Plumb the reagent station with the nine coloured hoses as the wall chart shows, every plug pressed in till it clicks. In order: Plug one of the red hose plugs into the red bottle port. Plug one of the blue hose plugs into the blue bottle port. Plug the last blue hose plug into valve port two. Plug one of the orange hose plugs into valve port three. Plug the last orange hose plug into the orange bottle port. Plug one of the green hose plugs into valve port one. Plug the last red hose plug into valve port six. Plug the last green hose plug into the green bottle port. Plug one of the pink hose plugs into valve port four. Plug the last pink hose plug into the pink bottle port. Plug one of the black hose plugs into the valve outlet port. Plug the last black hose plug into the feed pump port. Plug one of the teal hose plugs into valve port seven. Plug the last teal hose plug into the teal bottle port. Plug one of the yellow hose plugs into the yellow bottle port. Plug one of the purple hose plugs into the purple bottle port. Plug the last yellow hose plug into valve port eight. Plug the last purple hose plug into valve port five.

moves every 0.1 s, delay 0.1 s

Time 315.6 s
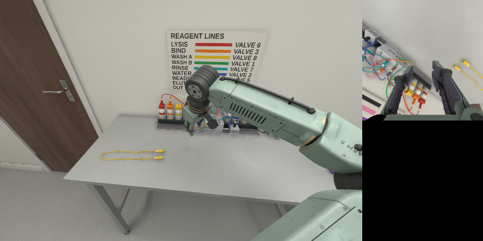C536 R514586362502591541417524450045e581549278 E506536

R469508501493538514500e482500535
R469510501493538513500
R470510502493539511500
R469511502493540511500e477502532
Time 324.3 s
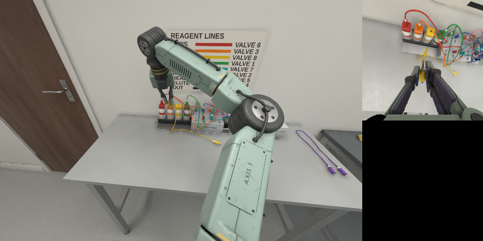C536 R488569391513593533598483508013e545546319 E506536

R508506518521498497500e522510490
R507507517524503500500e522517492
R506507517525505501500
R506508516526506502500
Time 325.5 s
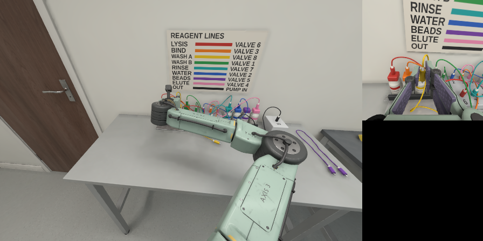C536 R496579411519521596598494481013e564569311 E506536

R504510521511500502500
R505508523505500501500
R505505522
R503504517
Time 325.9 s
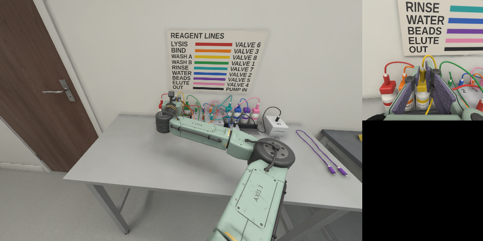C536 R497582420520508598598500480013e563578313 E506536

R502502510
R501501505
hold
hold
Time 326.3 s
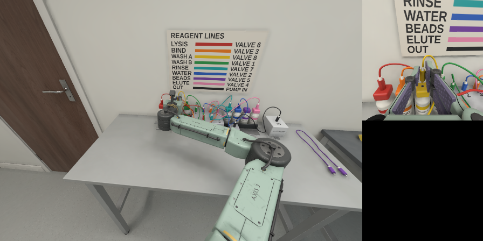C536 R498583424520509598598500480013e562578315 E506536

hold
R500502500501499499500
R500504500501499498500
R501506500501500498500
R500507500
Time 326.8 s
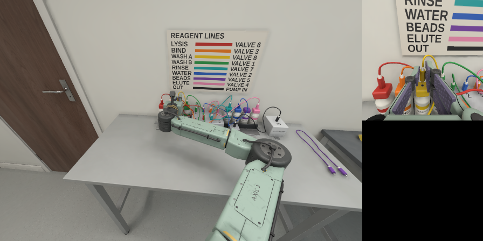C536 R498584424519507598598498481013e562579314 E506536

R500509500
R500509500
R500508500
R500510500
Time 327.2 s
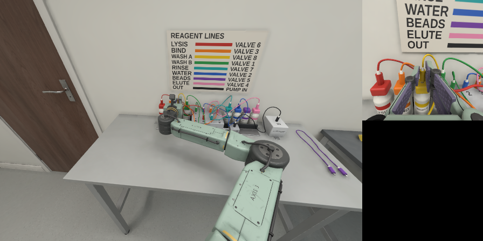C536 R498587424519506598598498481013e562581315 E506536

R500511500
R500511501
R500511501
R500508501
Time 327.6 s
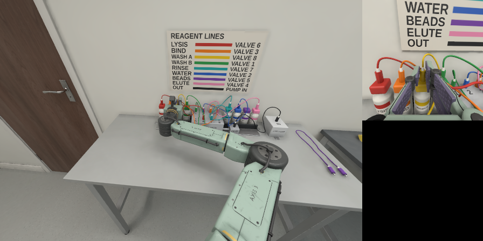C535 R498589424519505598598498481013e562582315 E506536

R500502501
R500499501
R500498500
hold
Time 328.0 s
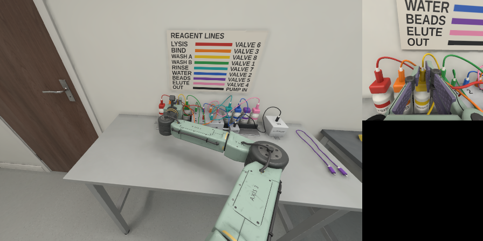C536 R498589424519507598598498481013e562582314 E506536

hold
R500499500500500500515
R500499500500500500512
R500499499
R500500496
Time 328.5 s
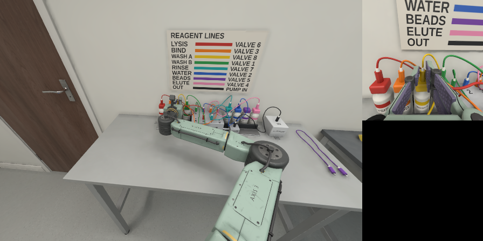C536 R498588424519507598598498481016e562581314 E506536

R498500490
R497498483
R495498476
R495497472e506495494
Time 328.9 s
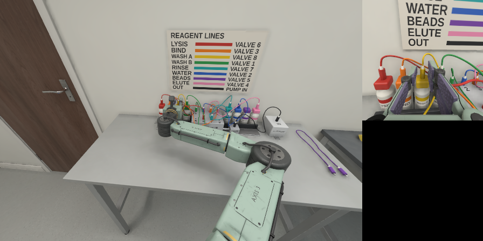C536 R497588420519507598598498481025e563581313 E506536

R495496468496500501500
R495494464491500502500
R494491458485500503500
R493490454480500503500
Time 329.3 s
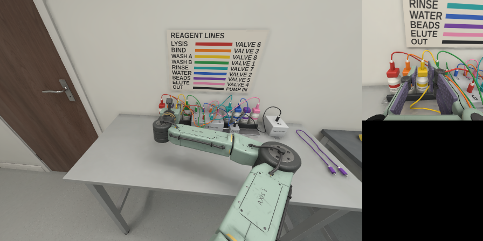C536 R495586406519513597598498481025e566578310 E506536

R493488451477500504500
R493489452476500504500
R494489456478500503500
R495491465482500502500
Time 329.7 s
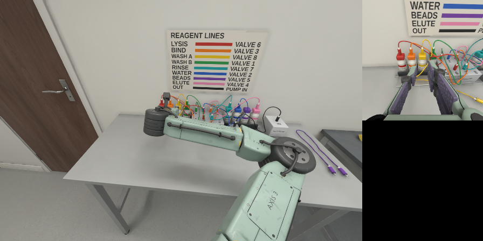C536 R492582387517542589598499482025e568571308 E506536

R496494477488501502500e496487502
R498497488494501501500e498486499
Re500490498
R500500500499500500500
